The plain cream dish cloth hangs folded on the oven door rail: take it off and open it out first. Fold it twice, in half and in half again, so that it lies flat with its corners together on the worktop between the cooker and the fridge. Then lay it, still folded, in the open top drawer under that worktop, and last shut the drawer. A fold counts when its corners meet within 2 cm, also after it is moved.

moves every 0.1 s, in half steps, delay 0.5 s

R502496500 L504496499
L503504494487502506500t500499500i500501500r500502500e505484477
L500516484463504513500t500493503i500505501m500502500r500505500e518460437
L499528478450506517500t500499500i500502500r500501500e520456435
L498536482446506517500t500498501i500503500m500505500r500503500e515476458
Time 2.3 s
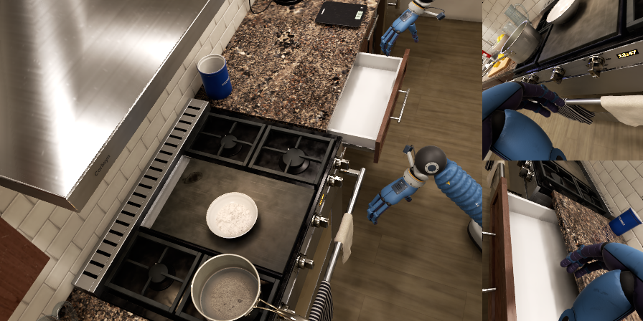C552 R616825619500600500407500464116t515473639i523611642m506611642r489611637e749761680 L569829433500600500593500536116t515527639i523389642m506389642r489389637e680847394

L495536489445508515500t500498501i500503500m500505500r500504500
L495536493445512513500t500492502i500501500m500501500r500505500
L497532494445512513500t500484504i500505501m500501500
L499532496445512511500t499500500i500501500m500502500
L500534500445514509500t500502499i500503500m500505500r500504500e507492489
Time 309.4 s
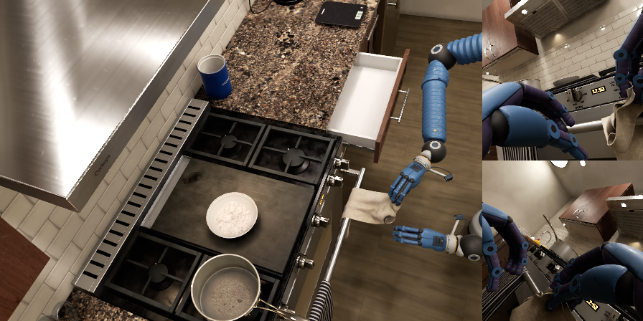C552 R584868461443564448452423457000t514536643i522550643m505551644r489542638e661844616 L582878435429552547567570524033t515482644i523434642m506435642r489434638e753880387

L488500509516486459500e445462487
L489502511516486459500e443454479
L491504514518488459500e441452483
L491506512518488459500e441448481
L489506515518486459500t500499500i500501500r500501500e439450491
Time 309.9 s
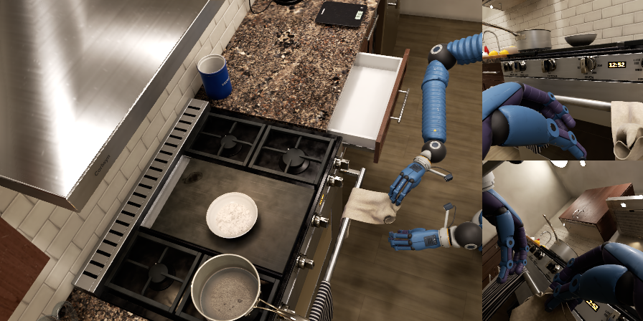C552 R584868461443564448452423457000t514536643i522550643m505551644r489542638e660844616 L579876433448569551584531544028t515479644i523436642m506436642r489435637e744881399

L489506513516486459500m500501500e438458511
L489508515516488459500e439466529
L489506515518488459500e440464535
L491508514516488461500
L496502508509492478500
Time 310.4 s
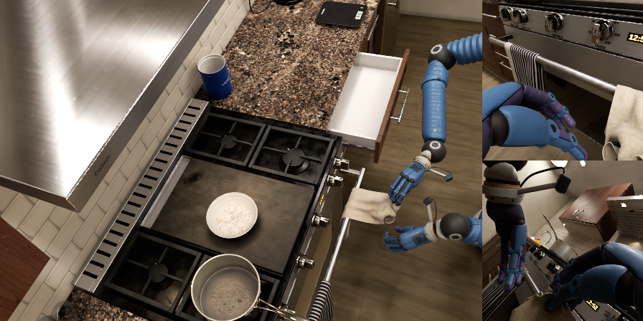C552 R584868461443564448452423457000t514536643i522550643m505551644r489542638e660844616 L576879437470575558582489556030t515481644i523436643m506436642r489436637e729870394

L500498500504498492500
hold
L502494500
hold
hold
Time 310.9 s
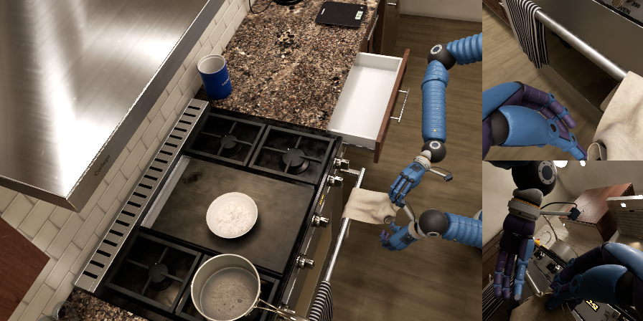C552 R584868461443564448452423457000t514536643i522550643m505551644r489542638e660844616 L574881441489573567565454560028t515480644i523437643m506437642r489436637e714860400

L502502506t500499500i500501500m500501500r500501500
L503510512
L505512516t500496500i500503499m500501499r500501500
L505512516t500499500i500501500m500501500r500501500
L505510516
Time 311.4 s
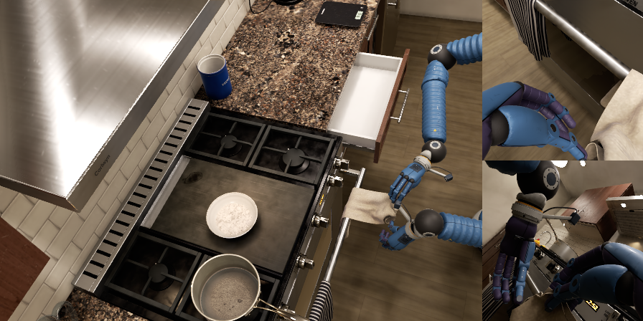C552 R584868461443564448452423457000t514536643i522550643m505551644r489542638e660844616 L574882442493572569560448560028t515480644i523437643m506437642r489436637e713859401

L505510514t500500499i500501500m500501500r500501500
L505508514t500499500i500501500
L505508512m500501500r500501500
L504508508500498498500
L502510502i500501500m500501500r500501500
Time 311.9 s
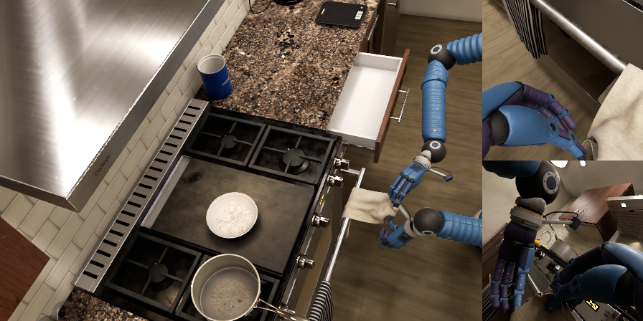C552 R584868461443564448452423457000t514536643i522550643m505551644r489542638e660844616 L574885445493572569560448560024t515477644i523439642m506438642r489438637e713860403

L500512498502498496500
L500512496502496494500t500499500m500501500r500501500
L500510496502496494500t500496500i500502499r500504500
L500510494502498494500t500499500i500501500r500501500
L500504496
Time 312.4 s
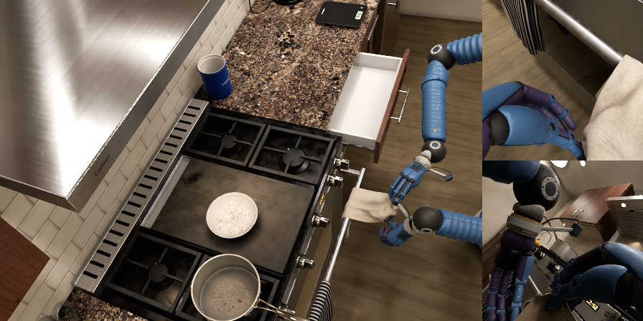C552 R584868461443564448452423457000t514536643i522550643m505551644r489542638e660844616 L575888448493572569560448561022t515477644i523440642m506440642r489439637e714862405

Li500499500
Lr500499500
hold
hold
L500496492510502493500
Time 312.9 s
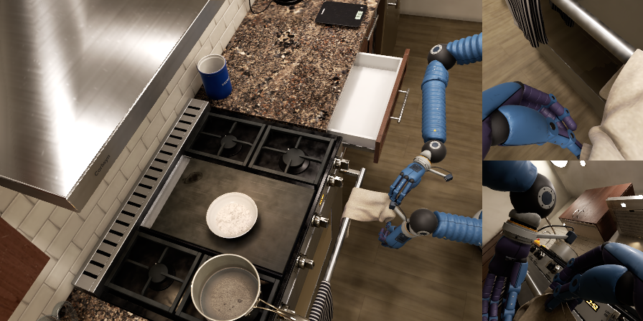C552 R584868461443564448452423457000t514536643i522550643m505551644r489542638e660844616 L574892448494571570556444561019t515475644i523442642m506441642r489442637e713861407

L497496484519502487500
L497494482523504483500
L497496484523506483500
L495492484523504485500
L497494486521504485500
hold
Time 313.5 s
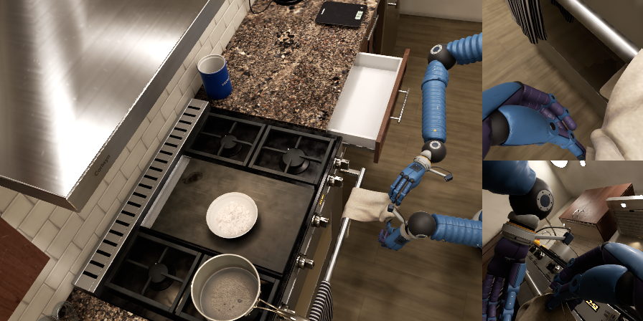C552 R584868461443564448452423457000t514536643i522550643m505551644r489542638e660844616 L574892447498568573554439558020t515476644i523441642m506441642r489440637e712860407

L502494496504500498500
hold
hold
L508496500506488492500t500501500i500499500m500499500r500499500
L514494501513476485500t500503500i500498500m500498500r500498500
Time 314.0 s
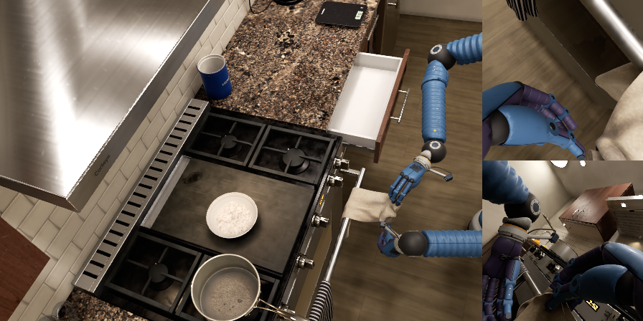C552 R584868461443564448452423457000t514536643i522550643m505551644r489542638e660844616 L573891443510551586545421542020t515476644i523441642m506441642r489440637e704853409

L518494501515470483500r500498500
L518492499515470483500
L518492499515470481500t500502500i500498500m500498500r500498500e518520503
L516492501517470481500t500502500r500498500e518520503
L516494501517470483500t500502500i500498500m500498500r500498500e518522509
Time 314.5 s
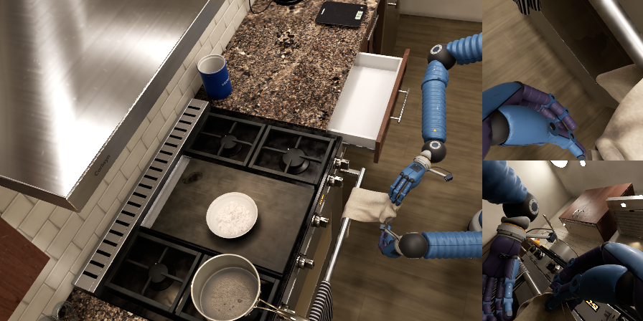C552 R584868461443564448452423457000t514536643i522550643m505551644r489542638e660844616 L574891443508549587541419541020t515476644i523441642m506441642r489440637e704853409

L518494501515470483500t500502500i500498500m500498500r500498500e520522509
L518490501515470483500t500502500i500498500m500498500r500498500e522516493
L516492501515472483500t500502500e519514487
L512496499509482490500
hold
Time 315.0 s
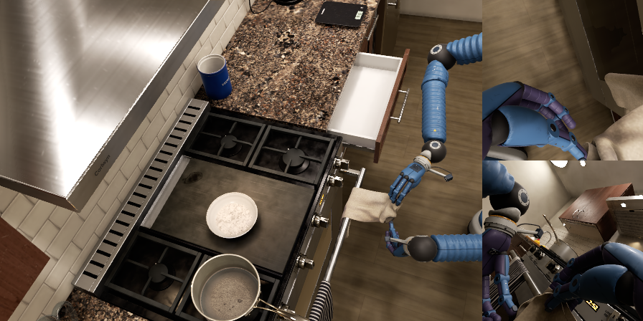C552 R584868461443564448452423457000t514536643i522550643m505551644r489542638e660844616 L577889444489536593515408537027t515479644i523438642m506438642r489437637e711861410

hold
hold
L500498508
L499498516t500499500i500501500m500501500r500501500
L497500520t500496501
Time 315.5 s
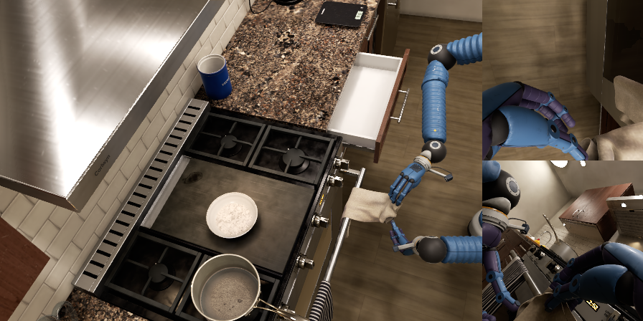C552 R584868461443564448452423457000t514536643i522550643m505551644r489542638e660844616 L579888444470527591493404526032t515482644i523435642m506435642r489434637e717867409

L497500520t500499500
L497500518t500498500i500501500r500503500
L499500514t500492500i500504499m500502499r500506500
L497498514t500499500i500502500m500502500r500501500
L497498514t500495500i500503499m500503499r500503500
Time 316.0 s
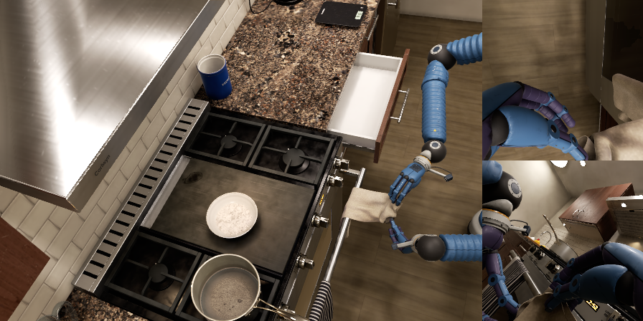C552 R584868461443564448452423457000t514536643i522550643m505551644r489542638e660844616 L579888446470527592494404526032t515482644i523436642m506435642r489435637e717867410

L499496510t500502500i500499501m500500501r501500500
Lt500499500i500503501m500503501r500502500
L502494500t500498500i500500501m501500500r500503500
L502494500t501489499i499505498m500503498
L502494502t500500499i500502500m500503500
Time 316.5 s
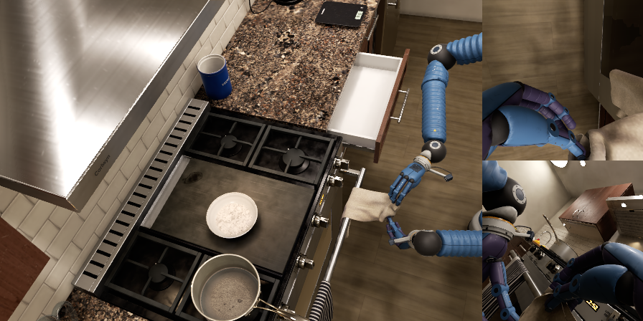C552 R584868461443564448452423457000t514536643i522550643m505551644r489542638e660844616 L577889451470527592494404526023t515476645i523439642m506438642r489439637e716867413

L502494502t500499500i500504501m500504501r500503500
L502494502t500501500i501503501m500503501r500503500
L502494500t500496500i500505500m500505500r500504500
L502494500t500499500i500502499m500501500r500504500
L500494500t500488499i499507497m500504498r500505500
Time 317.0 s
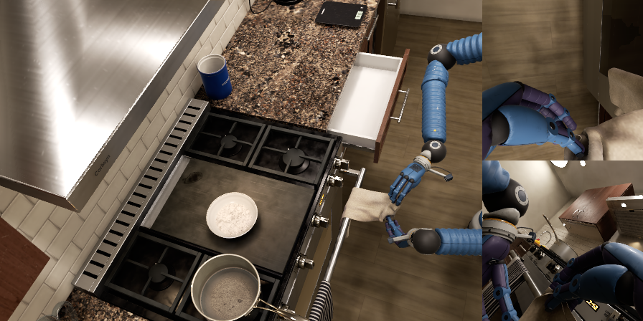C552 R584868461443564448452423457000t514536643i522550643m505551644r489542638e660844616 L577889452470527592494404526013t515470644i522442641m506441641r490443637e715867413

L500494502t501477497i498512495m500506497r500504500
L502494502t502473496i498513495m500508497r500503500
Lt503475496i497514495m500507498r500504500
Lt503476495i497515494m499508498r500504500
Lt503476495
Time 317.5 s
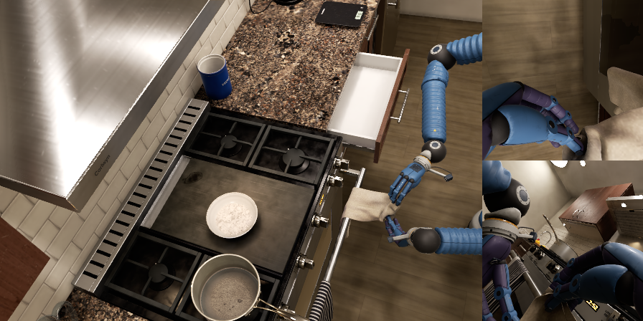C552 R584868461443564448452423457000t514536643i522550643m505551644r489542638e660844616 L577889453470527592494404526008t515469644i523447642m506446642r490448638e715867414

Li497515494r500502500
Lt504475495i496516494m500508497r500502500
Lr500502500
Lt504474495m500509497r500502500
Li497515493
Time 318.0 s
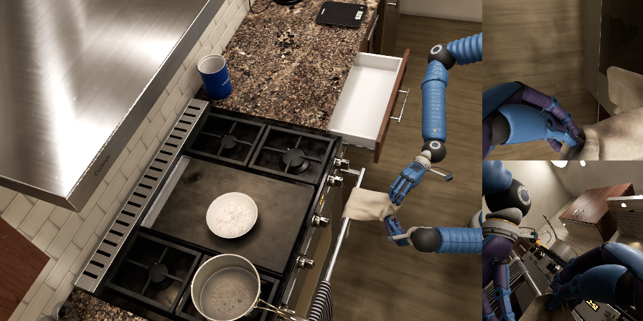C552 R584868461443564448452423457000t514536643i522550643m505551644r489542638e660844616 L577888453470527592494404526000t513461643i523451642m506451641r490455638e715867414

R502496500500500502500 L502494498500498498500
R504496502491496510500 L499484490506490492500
R504498504481492519500 L495474482509482486500t504473494m500510496
R506502506479490521500 L495472482511478483500e490488491
R504502504479490521500e587602474 L495472482511478483500e493484478
R502504506479492519500e582594468 L497474482507480488500m500510496e495488480
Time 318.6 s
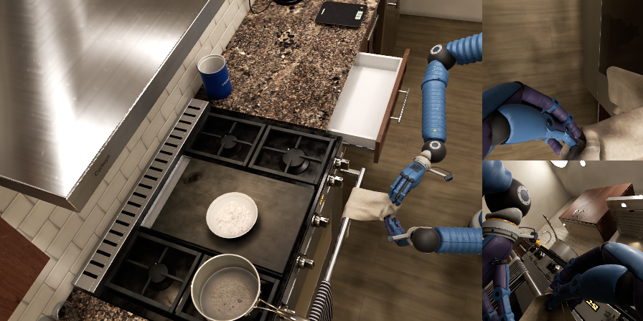C552 R584868461443564448452423457000t514536643i522550643m505551644r489542638e660844616 L577888453470527592494404526000t512461643i523454642m505451642r490458638e715867414

R502508508477496513500e557562475 L497474486504482492500i494514494e497494490
R504506506474498507500e521526487 L497472486500480494500t504472495
R506502504470500504500 L499468488496480496500t505472494i495514493
R504500504468500502500 L499470490494480498500m499511495
R504498504468500500500 L499468490494480500500i497515492
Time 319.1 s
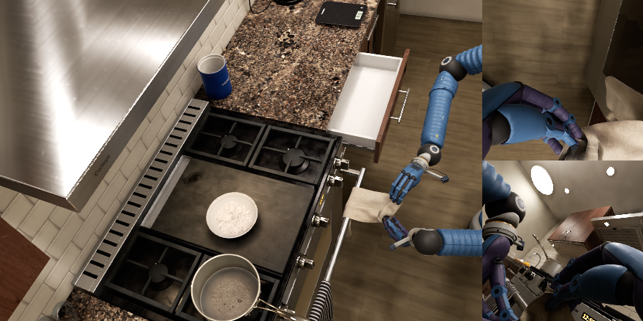C552 R585868461439545435468411468000t514536643i522550643m505551644r489542638e675861614 L574882449458524587477404515000t513460643i525456642m506452642r490458638e714865411

R504500504470500500500 L499466490492478500500
R504502502470502500500 L499466490492478500500
R504502502474502501500 L500472492494482500500t505472494m500513494
R504498500486500501500 L502484494i494512494
R502496500496500500500
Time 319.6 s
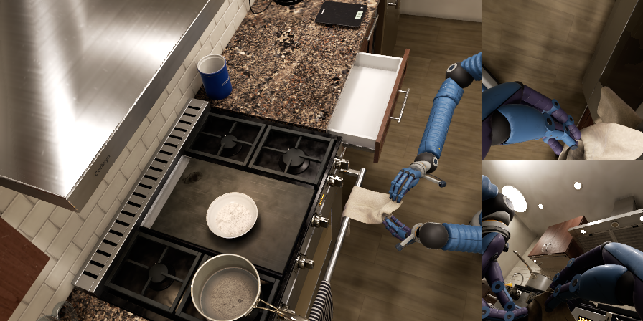C552 R585868463438524425473404492000t514536643i522550642m505551644r489542638e682869611 L573876445443528577471405513000t512460643i523456642m506451643r490458638e716866410

L502494500500500500500i495512494m499514494
L502496500
Li496513493
Lt505472494
hold
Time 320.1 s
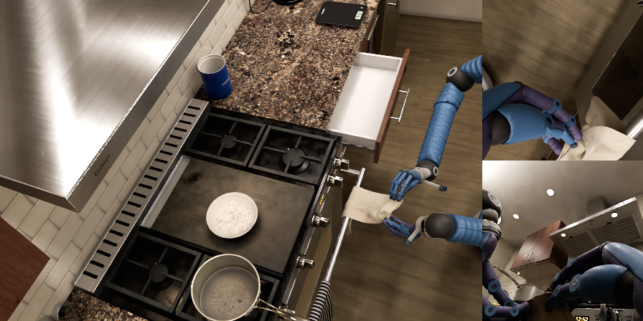C552 R585868463438508422473404512000t514536643i522550642m505551644r489542638e682871608 L572870443433532567469406514000t512458643i524459641m507450644r490458638e717867410

hold
Lm498516492
hold
hold
R500490500498498496500 L510484493498494500500
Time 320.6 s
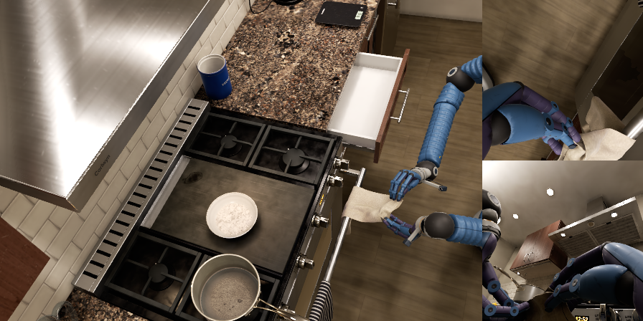C552 R585868463438508422473404512000t514536643i522550642m505551644r489542638e682871607 L572870443433532567469406514000t509458642i520458642m507449646r490458638e717867410

R498482500494496492500 L517472485494486498500
R498478502493494490500 L519466483492484498500
R496476502493494490500 L517466487494486498500
R492470504491496486500 L510462491494488498500
R490464505491498480500 L502456494494490494500
R486456507489500477500 L492450500494494492500e466464496
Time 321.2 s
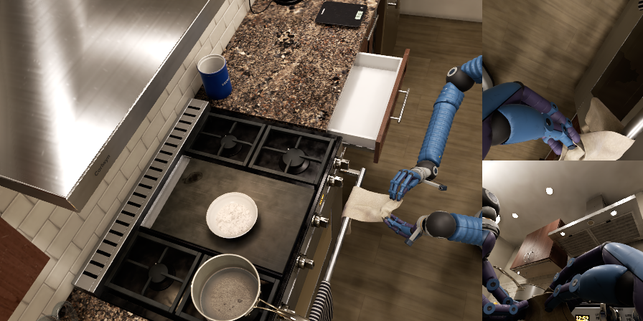C552 R585868463439508421471405513000t514536643i522550642m505551644r489542638e682871608 L573869442431533564468406514000t509458642i519459642m506449646r490458638e718867409

R484450509489500473500 L486444505493496490500
R485448511489500473500 L482442507493498490500
R485448511489502473500 L482444509493498490500
R483448511487502473500 L480444509493496490500
R483448511487500473500 L480442509493496490500
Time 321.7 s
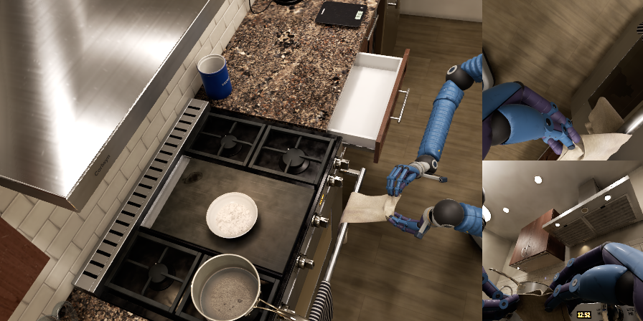C552 R583861464443510418457412519000t514536643i522550642m505551644r489542638e682870609 L574859439425539554463408516000t509458642i519459641m506449646r490457638e717867408

R481448511491500474500 L478446509496498492500
R477450513493502478500 L477448511498498494500
R475452513495502480500e459458516 L475450511498498496500e460450510
R475454513495502482500e457454516 L473452513498498498500e462448506
R475452513495502482500 L471452514498498498500e464444498
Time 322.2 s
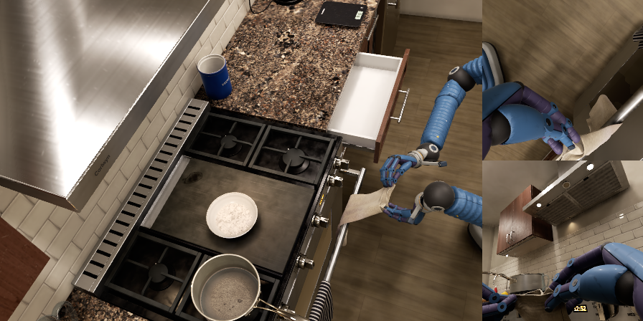C552 R578848467446515417436429529000t514536643i522550643m505551644r489542638e683872608 L569846441428549549454413520000t509458642i519459641m506449646r490457638e706855409

R475452513495502482500 L473452513498498498500e466438492
R473454513497502482500 L473452511498498498500e466438498
R473454513497502482500 L471454514498498498500e466436502
R469462518495502484500 L469462516e468434500
R465468518495502486500 L465468516e470432500
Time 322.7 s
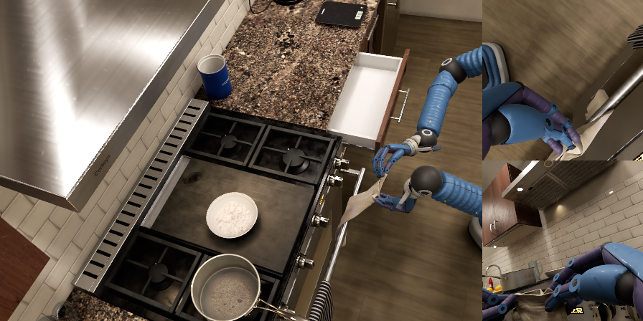C552 R571836470449520416424445533000t514536643i522550643m505551644r489542638e674862612 L561833444429554546450416522000t509458642i519459641m506449646r490457638e695842412

R459478520495500488500 L461476518498498500500e470430506
R457484520495500488500 L457484518e471430512
R455486520497500488500 L455486520e471428518
R455486522497500490500 L457486520e471430526
R455486522495500490500 L457486520e472428535
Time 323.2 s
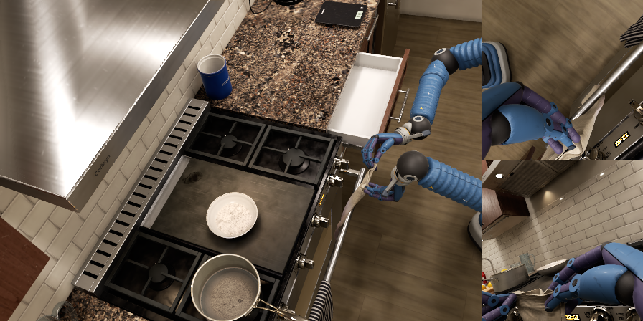C552 R562826475451524416417459537000t514536643i522550643m505551644r489542638e665850615 L552823449430556544448417522000t509458642i519459641m506449646r489457638e686825410

R459488520495500490500 L459488516500498502500e474432539
R475490513 L476488509e481452529
R494496504
L504496496
R504494498
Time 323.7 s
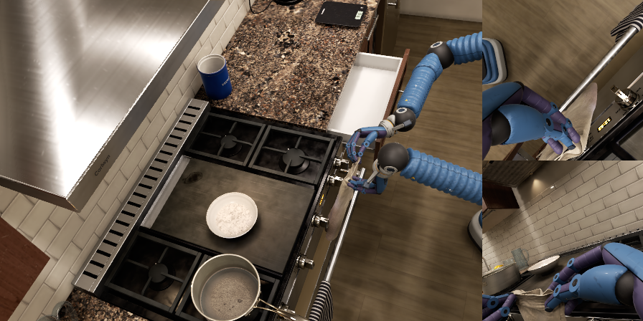C552 R550823480454525415413469538000t514536643i522550643m505551644r489542638e659842617 L541820454430557543448418523000t509458642i519459641m506449646r489457638e679807412

hold
hold
hold
hold
hold
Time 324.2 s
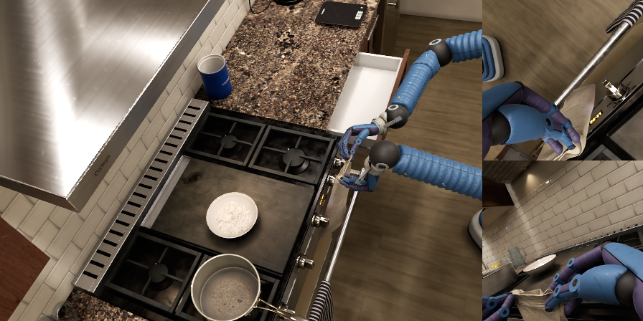C552 R544822482455526415412473539000t514536643i522550643m505551644r489542638e657839617 L534819456429556542448417522000t509458642i519459641m506449646r489457638e676799416

hold
L504496498
hold
hold
hold
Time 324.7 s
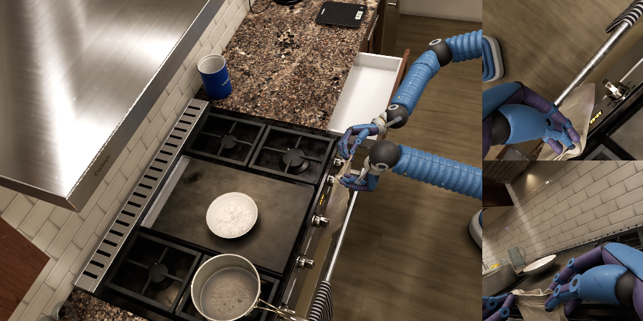C552 R544822483455526415412473539000t514536643i522550643m505551644r489542638e657839617 L534819456429556542448417522000t509458642i519459641m506449646r489457638e676798416

hold
hold
hold
hold
hold
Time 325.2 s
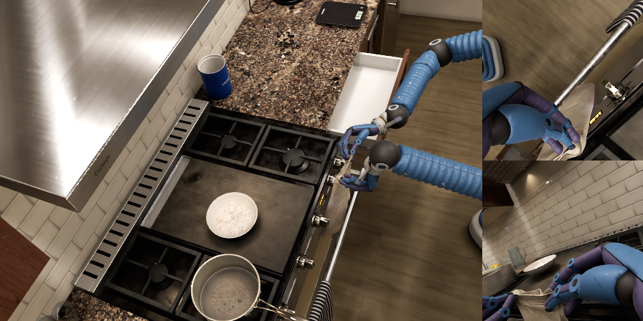C552 R544822482455526415412473539000t514536643i522550643m505551644r489542638e657839617 L534819456429556542448417522000t509458642i519459641m506449646r489457638e676799416

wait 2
L504500498t508479496i500510495m500514493
L504506498t507484498i501508497m500512494e496492506
L504510498t507487498i501506497m499511494e496488502
L504508498t506490499i500503498e496490504
Lt505491499i499502499m499510495e497494510
L504498500t505492499
Lt505493500i500501500
Lt505494500
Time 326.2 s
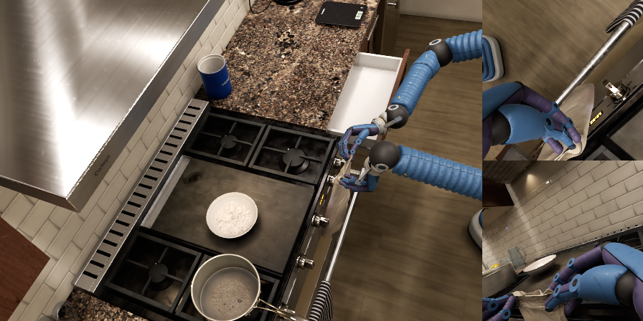C552 R544822482455526415412473539000t514536643i522550643m505551644r489542638e657839617 L534820456429556542448417522000t509459642i521460641m507449646r489457638e676799415

hold
Lt505495500
Lm500509496
hold
hold
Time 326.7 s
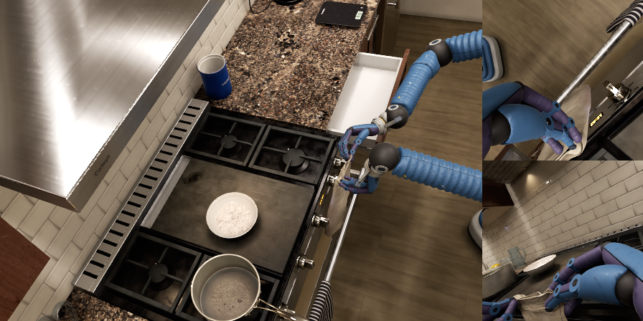C552 R544822482455526415412473539000t514536643i522550643m505551644r489542638e657839617 L534822456429556542448417522000t510459642i522461641m506449646r490457638e677798414

R504496502
R506496504
R506496506
R504494506
R504496508
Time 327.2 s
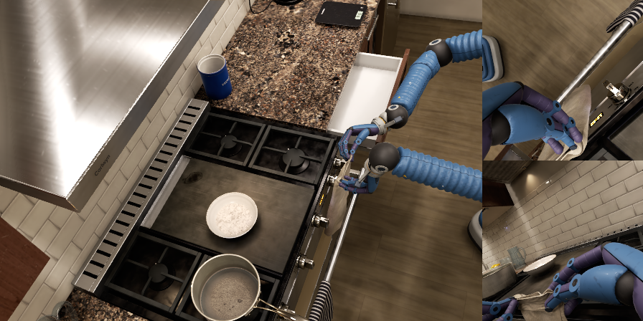C552 R544822482455526415412473539000t514536643i522550643m505551644r489542638e657839617 L534822456429556542448417522000t511460643i523461641m507450646r490457638e677798414

R506496508
hold
hold
hold
hold
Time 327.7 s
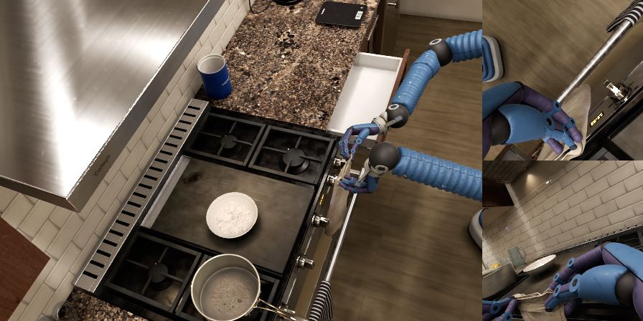C552 R545822483455526415412473539000t514536643i522550643m505551644r489542638e658839618 L535822457429556543448417522000t511460643i523461641m507450646r489457638e677798414

hold
hold
Lt504495500
hold
hold
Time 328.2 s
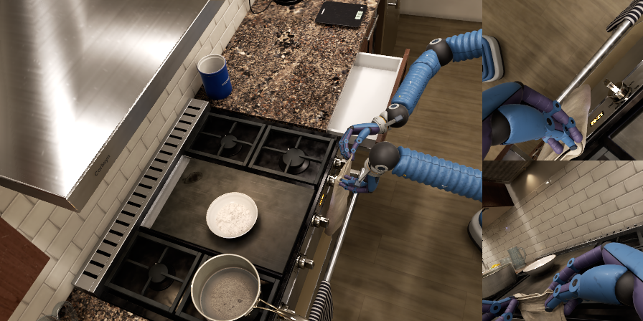C552 R545822483455525414412473539000t514536643i522550643m505551644r489542638e658839618 L535822457429556543448417522000t511460643i523461641m507450646r489457638e677798414

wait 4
Lt504490499i499502499m499509495
Lt505484498i498504498m499511494
Lt505481497i498506497m499512493
hold
hold
R500498504489500489500
R498500504479500477500
R498500504474502471500
R498500504473502471500e498502494
R498500504473500473500
R498500502475500473500
R498502502474500471500
R498502502473500471500
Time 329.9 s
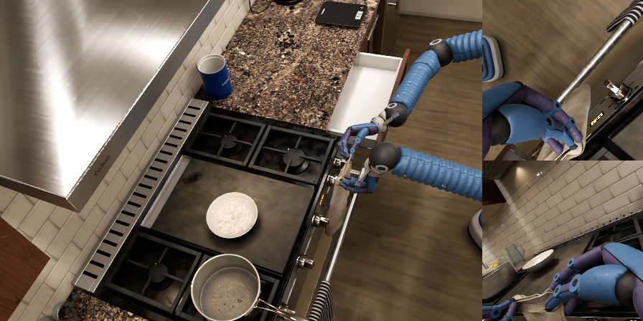C552 R544822483457522413410484540000t514536643i522550643m505551644r489542638e658839618 L535822457429556543448417522000t511460643i523461641m507450646r489457638e677798414

R498502502474502469500
R498500502478504469500e494494494
R498498502480504469500
R498498502480504467500
R500500502480504467500
